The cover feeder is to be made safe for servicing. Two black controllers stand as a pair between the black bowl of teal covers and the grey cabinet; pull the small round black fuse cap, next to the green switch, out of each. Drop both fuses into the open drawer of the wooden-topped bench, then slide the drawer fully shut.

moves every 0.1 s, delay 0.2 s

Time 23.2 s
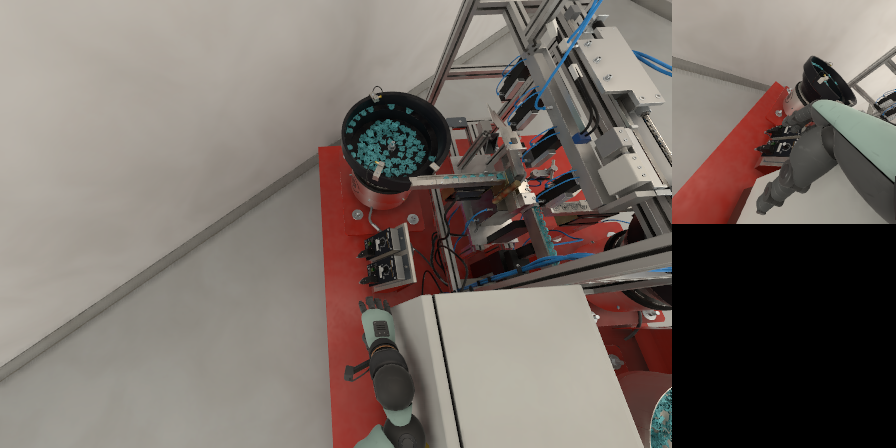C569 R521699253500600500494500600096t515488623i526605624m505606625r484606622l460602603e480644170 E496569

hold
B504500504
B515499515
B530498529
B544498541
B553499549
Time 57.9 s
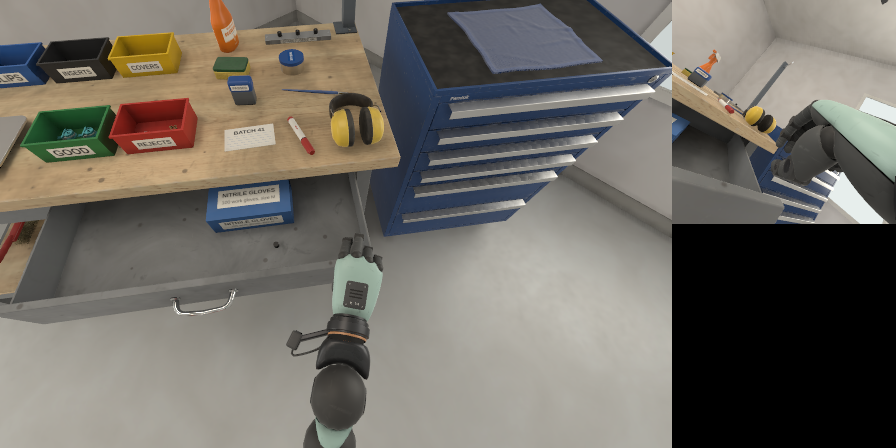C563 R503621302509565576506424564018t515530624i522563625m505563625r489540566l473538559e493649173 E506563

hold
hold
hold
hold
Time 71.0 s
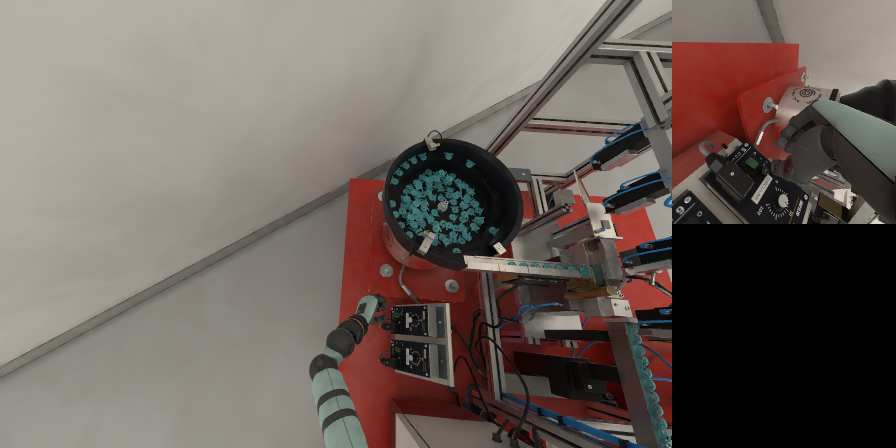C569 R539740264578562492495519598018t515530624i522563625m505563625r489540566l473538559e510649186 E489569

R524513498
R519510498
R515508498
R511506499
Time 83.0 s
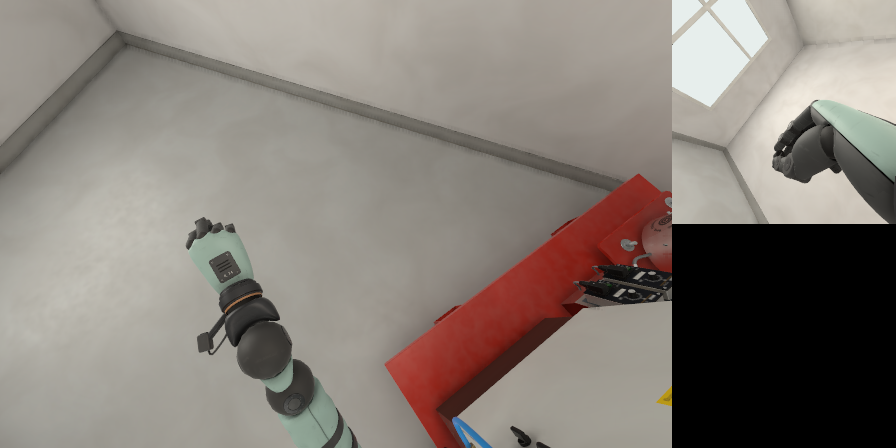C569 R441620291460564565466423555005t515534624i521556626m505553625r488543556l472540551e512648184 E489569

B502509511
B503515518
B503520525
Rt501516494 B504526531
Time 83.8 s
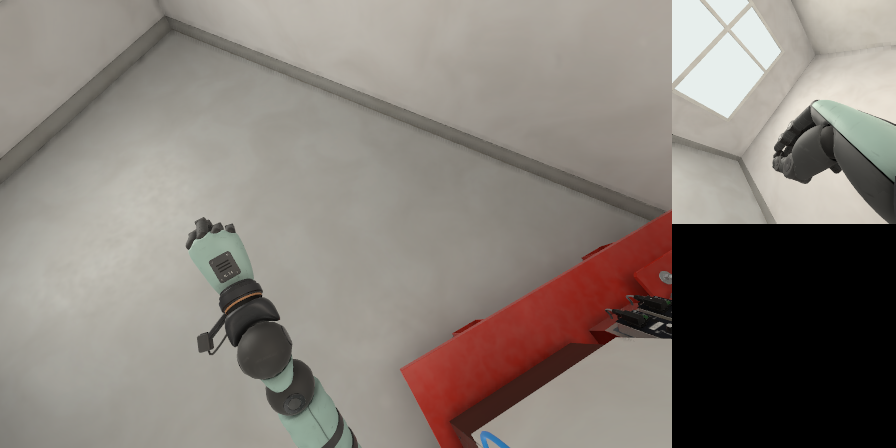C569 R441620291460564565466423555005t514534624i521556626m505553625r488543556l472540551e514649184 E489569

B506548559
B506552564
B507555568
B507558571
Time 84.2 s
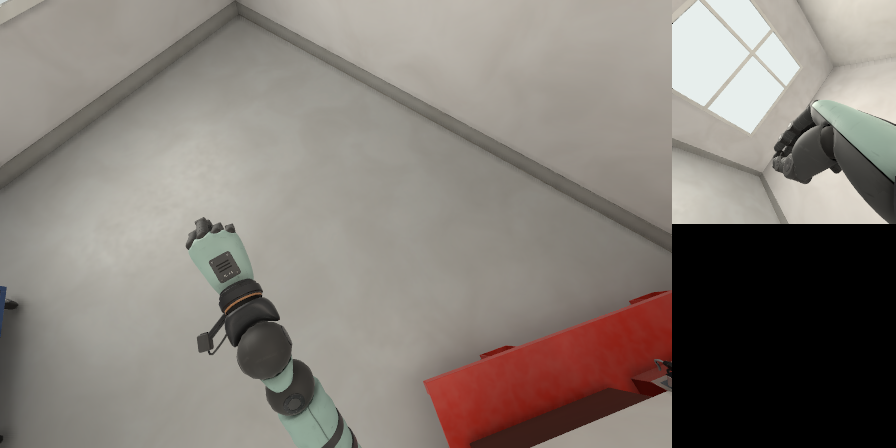C569 R441620291460564566466423555005t514534624i521556626m505553625r488543556l472540551e515649184 E489569

B507561574
B507564577
B507565579
B507566581
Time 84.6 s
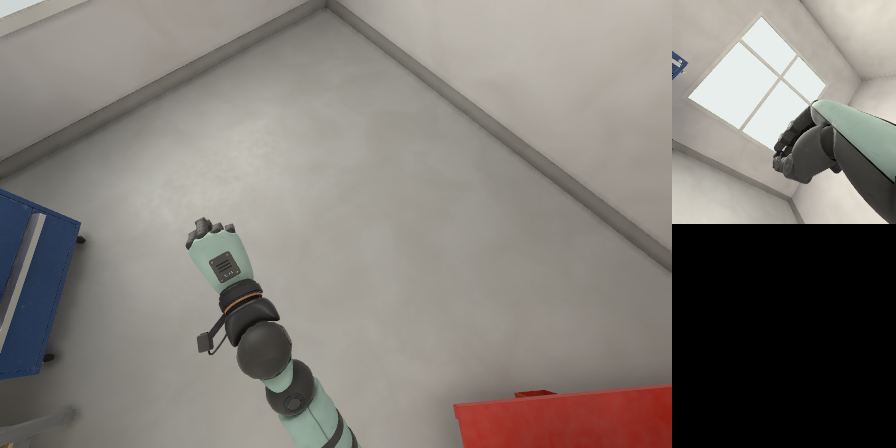C569 R441620291460564566466423555005t514534624i521556626m505553625r488543556l472540551e516649183 E489569

B507567582
B507568582
B507568583
B507568583
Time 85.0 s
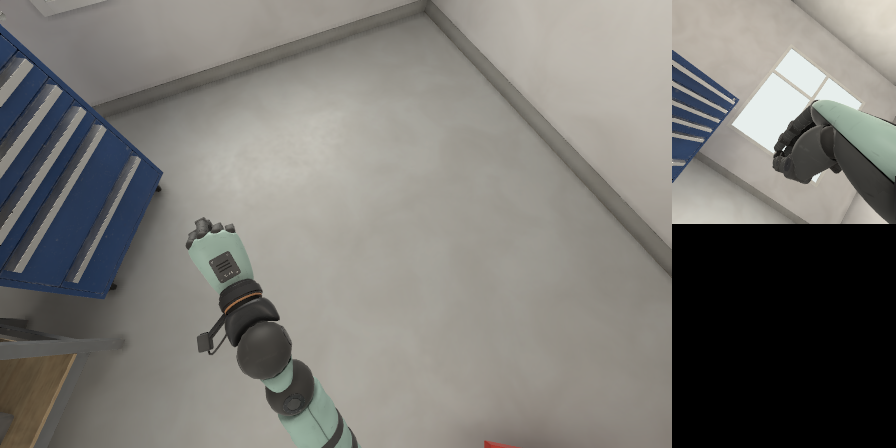C569 R441620291460564566466423555005t514534624i521556626m505553625r488543556l472540551e516649184 E489569

B507567581
B507565580
B507563578
B507562575
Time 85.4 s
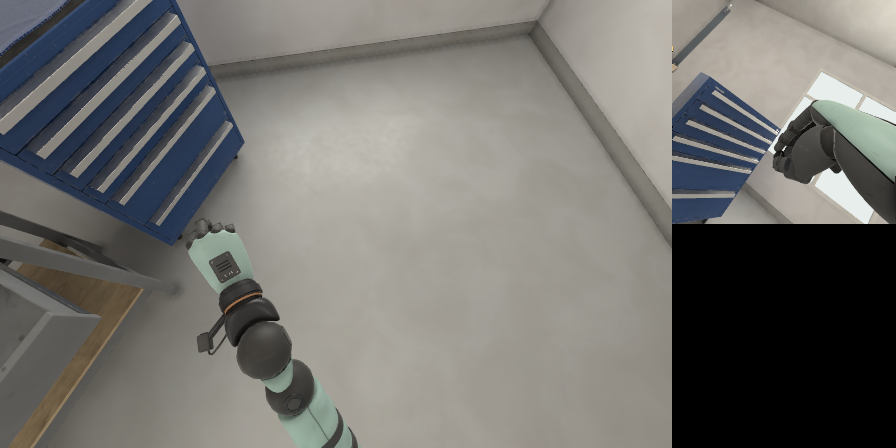C569 R441620291460564566466423555005t514534624i521556626m505553625r488543556l472540551e516649184 E489569

B507560572
B507556569
B506553565
B506549560
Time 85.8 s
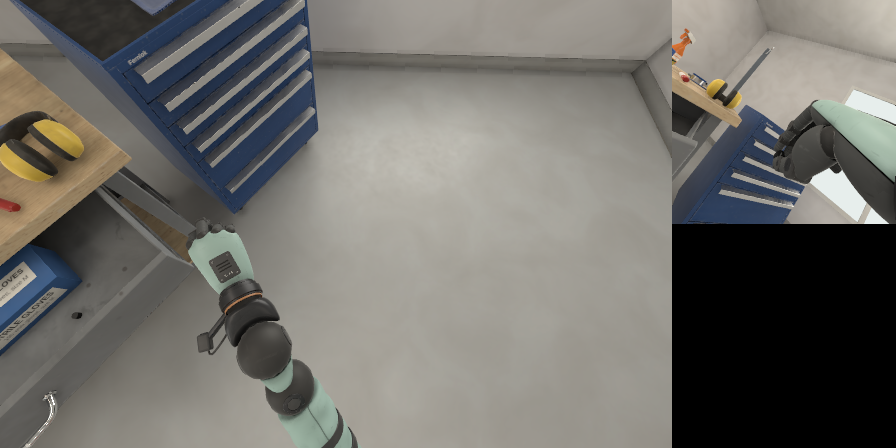C569 R441620291460564566466423555005t514534624i521556626m505553625r488543556l472540551e515649184 E489569

B506545555
B506541550
B505537545
B505532540
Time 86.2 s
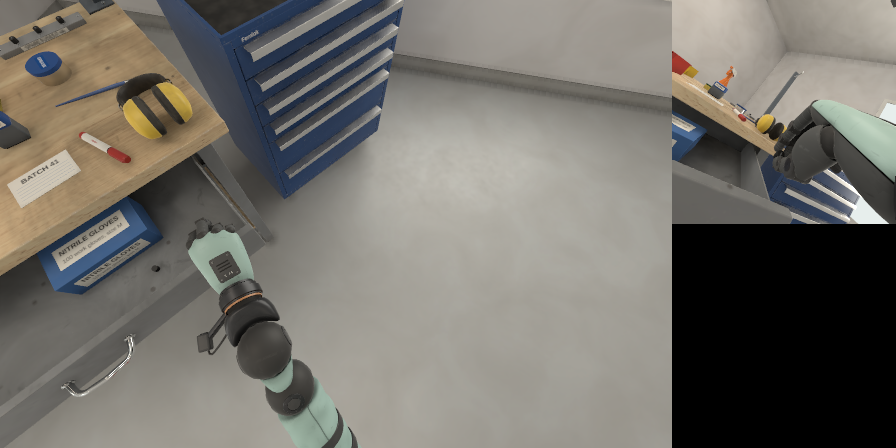C569 R441620291460564566466423555005t514534624i521556626m505553625r488543556l472540551e515649184 E489569

B504527533
B503522527
B503516520
B502511514
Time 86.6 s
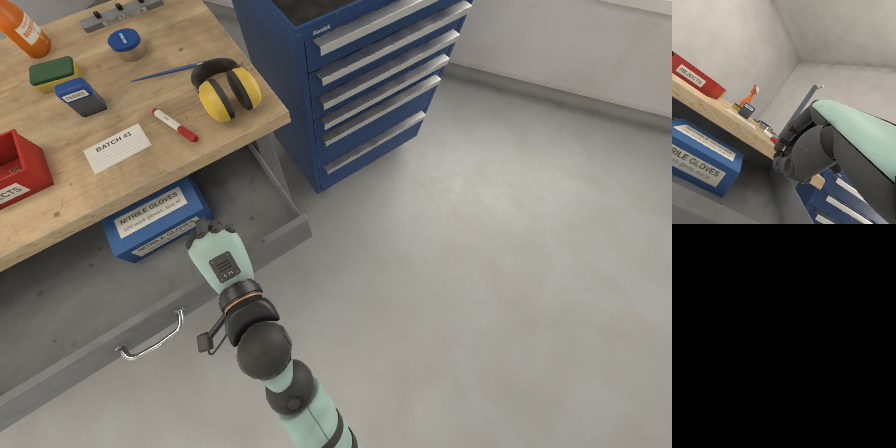C569 R441620291460564566466423555005t514534624i521556626m505553625r488543556l472540551e513649184 E489569

B501506507
hold
hold
hold
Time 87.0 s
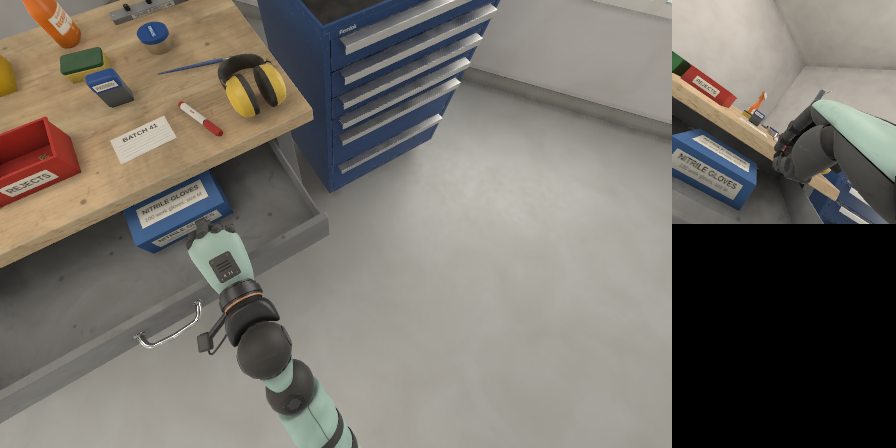C569 R441620291460564565466423555005t514534624i521556626m505553625r488543556l472540551e512648184 E489569

hold
hold
R501498510497502497500
R502496520493505493500
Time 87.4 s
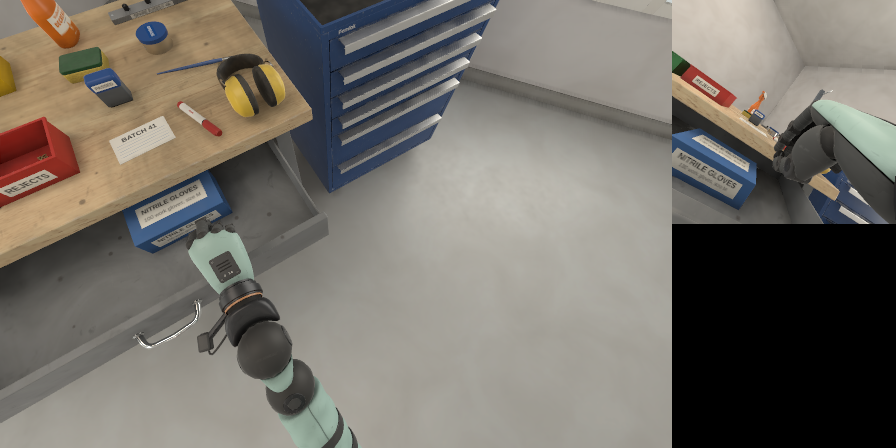C569 R441620291460564565466423555005t514534624i521556626m505553625r488543556l472540551e512648184 E489569

R497495524489504491500
R492498519486502491500
R489502514484500492500
R486506510483498493500
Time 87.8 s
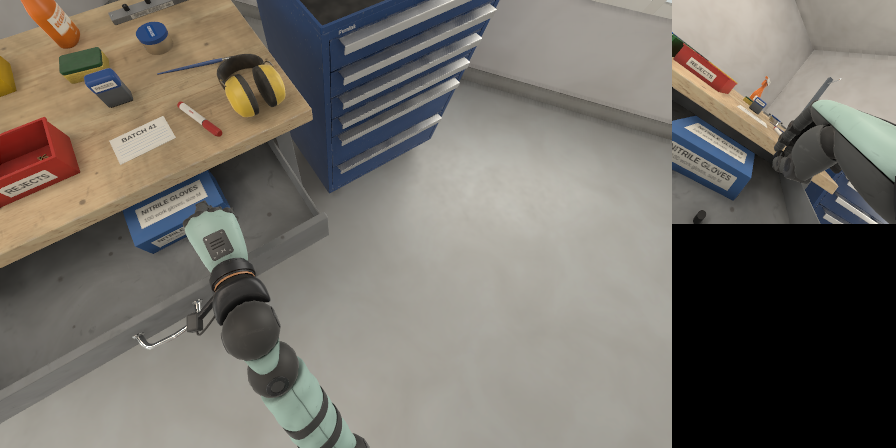C569 R441619299470576558462435565005t514534624i521556626m505553625r488543556l472540551e505648194 E489569

R486515509484497492500
R487525508485497492500
R490537507486498492500
R494545508488500493500
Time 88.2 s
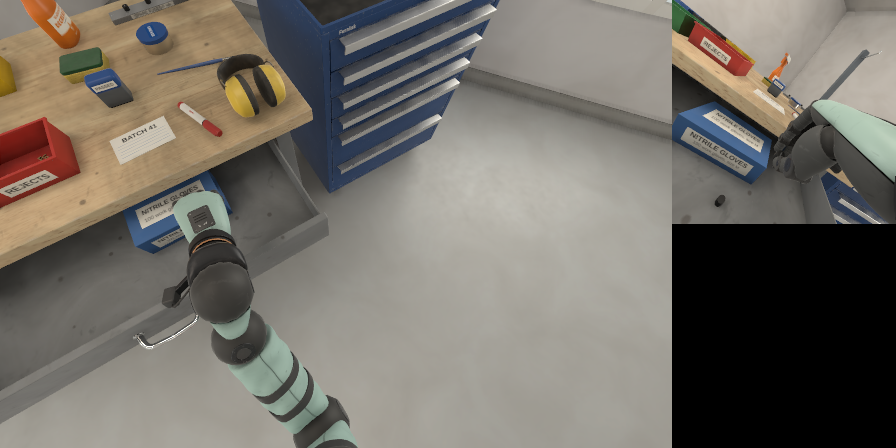C569 R435625303478590537453457577005t514534624i521556626m505553625r488543556l472540551e494644210 E489569

R497545507491500494500
R499541505493500495500
R499534502495500497500
R498527501496500499500t502512496i499491497m500494497
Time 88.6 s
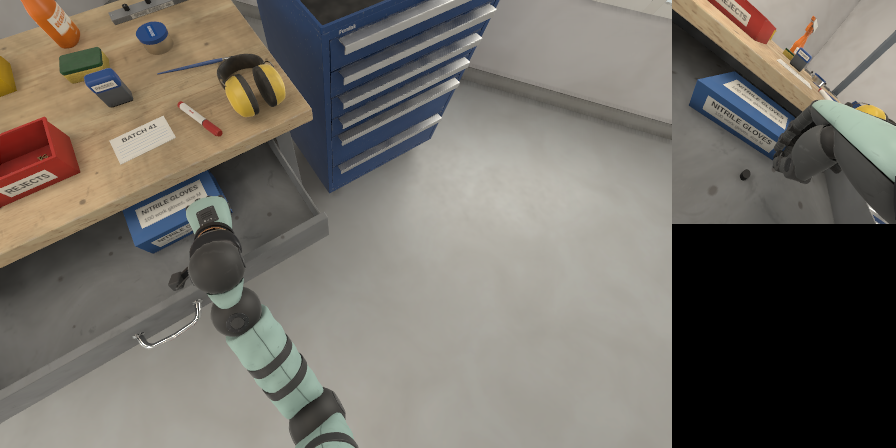C569 R433644305488597521449476583005t514534624i521556626m505553625r488543556l472540551e492643214 E489569

R499515500t501504499i500497499m500498499
Rt500499500i500501500m500501500
hold
Ri500501500m500501500
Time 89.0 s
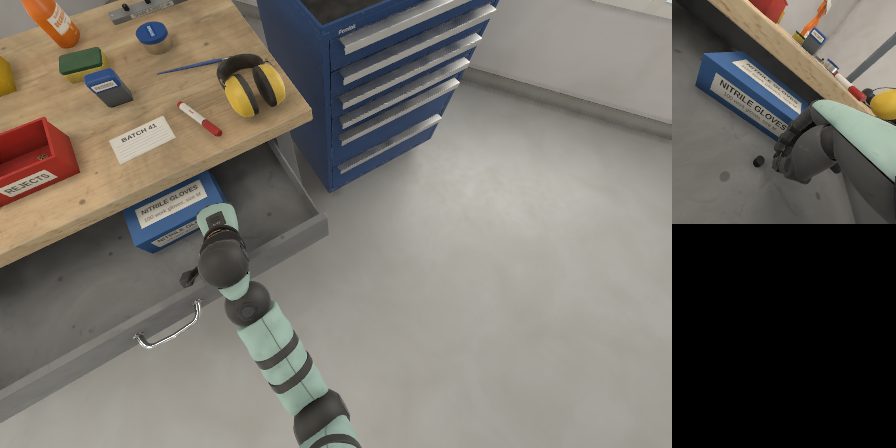C569 R433653305490598516449481584006t515533624i521556626m505553625r488543556l472540551e494644213 E489569

Rt500499500i500501500m500501500
Rt500497500i500503500m500503500
Rt500494500i501507499m500509500r500499503l500499502
Rt500496500r500499505l500499504
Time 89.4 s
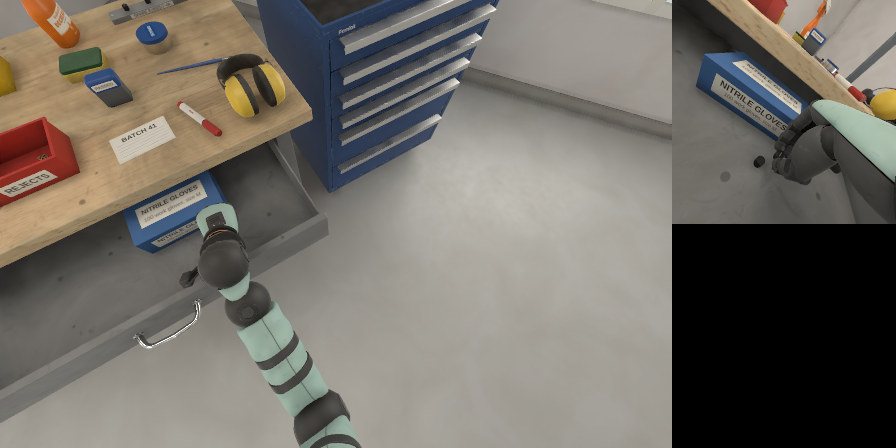C569 R433653305490598516449481584010t514532624i521558626m505555625r488543556l472540551e494644213 E489569

Rt500499500i500504499m500505500r500499505l500499504
Rr500499505l500499505
Rt501502500i500499500r500499505l500499504
Rt500502500r500499504l500499504
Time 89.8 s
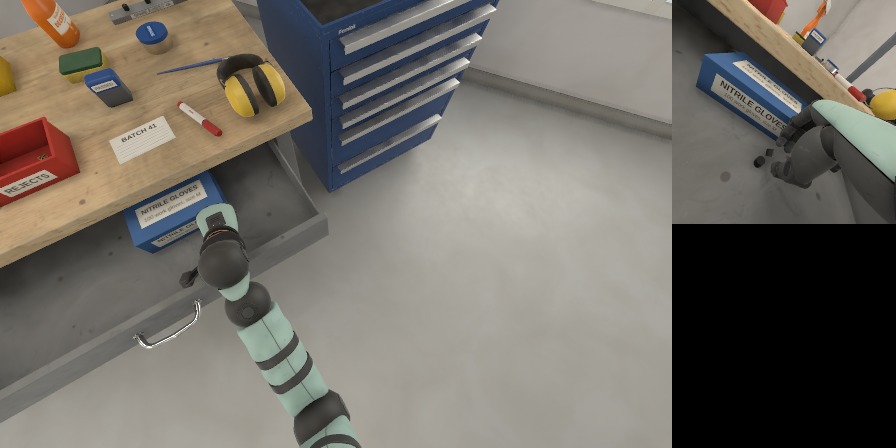C569 R433653305490598516449481584021t514528624i522564625m505563625r488542561l473539555e494644213 E489569

hold
Rt500501500
R500498500i500498500m500499500
R500484501502500501500t500504500i500495500m500495500
R501468500505500502500
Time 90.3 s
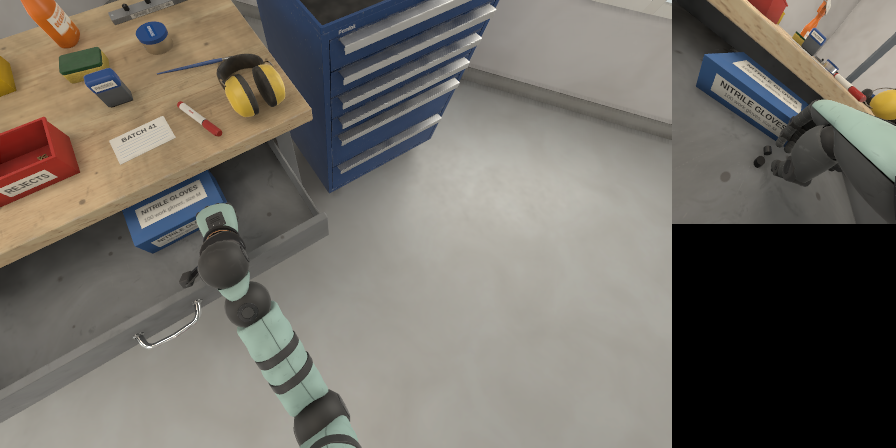C569 R433653305490598516449481584018t515530624i522564625m505563625r489540566l473538560e494644213 E489569

R502457497507500504500t500504500
R504452493509500505500t500501500
R508450490511500507500t501507498i500496499m500497499r500500499l500500499
R511453485512500508500t500501500i500499500m500500501r500500501l500499500
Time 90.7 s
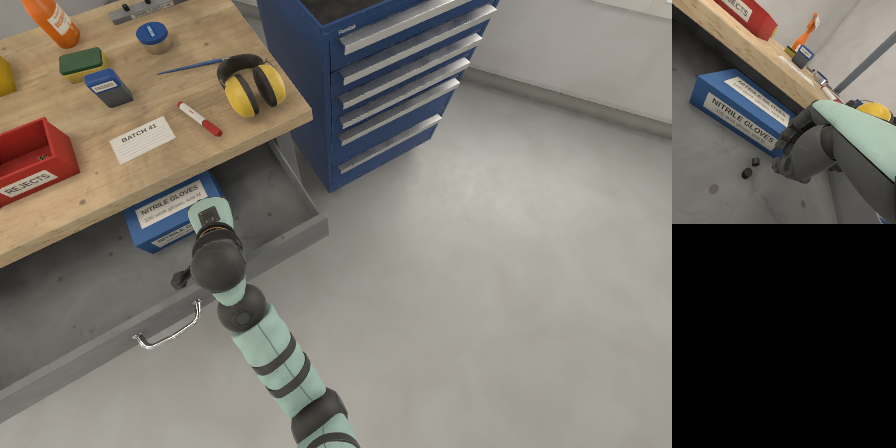C569 R433641305486596523450473582010t515534624i521559625m505559625r489540566l473538560e493643214 E489569

R519467473512500507500t500504499i500498499m500498499r500499500
R526483462511501507500t500498501i500502500m500501500r500500501
R528499455509500506500m500501500
R526511454508500504500t500498501i500502501
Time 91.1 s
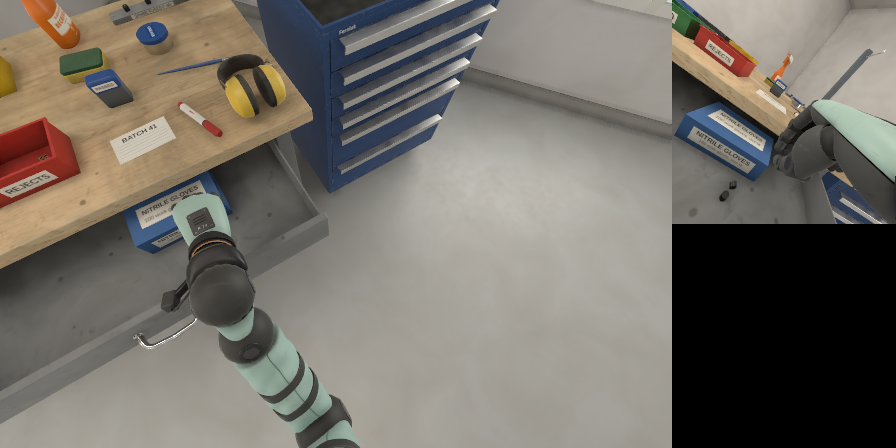C569 R438621298476589540454454576005t515537623i521557625m505558625r489540566l473537559e496645208 E489569

R523524459506500504500
R520535464505500504500
R518536469507500505500
R517532471511499506500
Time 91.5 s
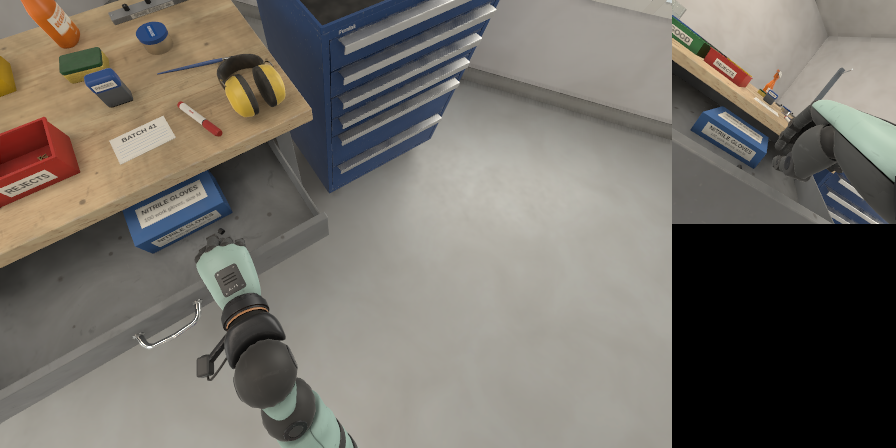C569 R449624280470581550458442569008t515535624i521559625m505558625r489540566l473537560e514648181 E489569

R515522475514499508500l500501500
R511511481515500510500
R504508491515500510500
R500511500515500510500
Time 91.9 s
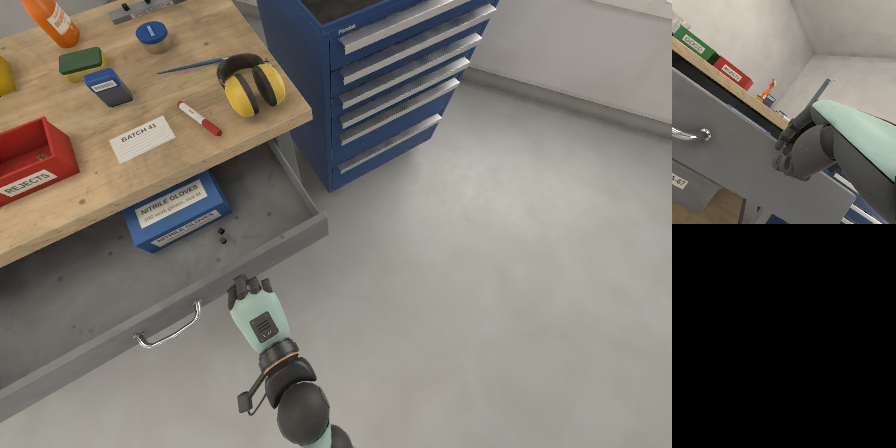C569 R456637267463569562463428559008t515535624i521559625m505558625r489540566l473537560e532639154 E489569

R497522503512500508500
R497534504508500505500
R497536505505500503500
R497529506503500502500
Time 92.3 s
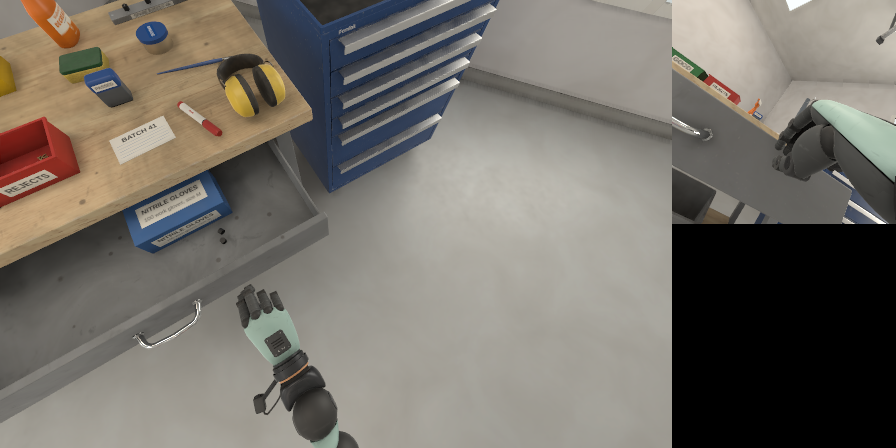C569 R457643265455550574474413543008t515535624i521559625m505558625r489540566l473538560e536637149 E489569

R498517505502500501500
R499506502
hold
hold
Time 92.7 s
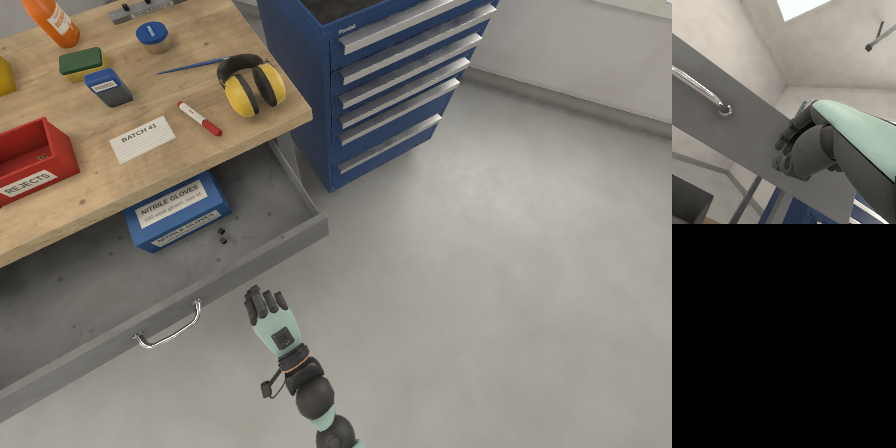C569 R456655268453543577478410537008t515535624i521559625m505558625r489540566l473538560e533639153 E489569

R496500507
R492500514
R489499517
R490499516
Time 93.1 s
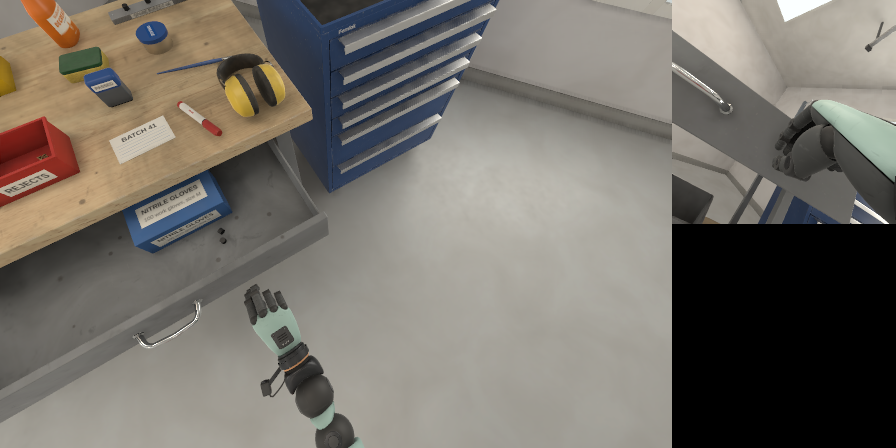C569 R455655269453544577477410537008t515535624i521559625m505558625r489540566l473538560e532640154 E489569

R490501517
R488500520
R483501526
R479501533i500504501
